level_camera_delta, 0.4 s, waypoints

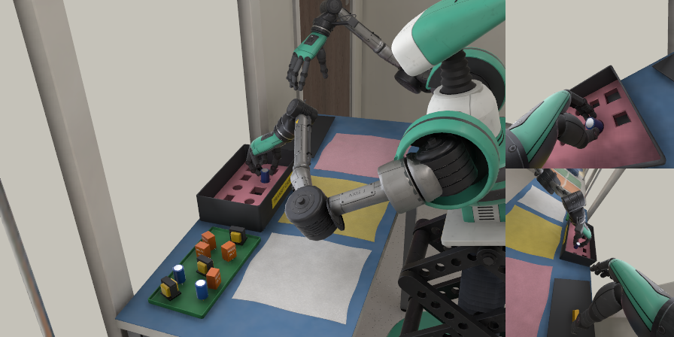R 129 627 1628, 0 100 0, -74 0 -68, 96, tips 15 -12 123, 21 106 124, 4 106 125, -13 107 122, -28 104 102. L -30 791 1393, -5 100 3, 97 6 -23, 17, tips 15 -29 124, 24 -60 126, 6 -63 125, -10 -42 56, -22 -41 51. Base. Camera 849, -4 49 87, 100 8 0

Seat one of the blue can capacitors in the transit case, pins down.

R499500500 L500510500500500500485t501485495i499507498m500508497r500500500l501502501 B500500500
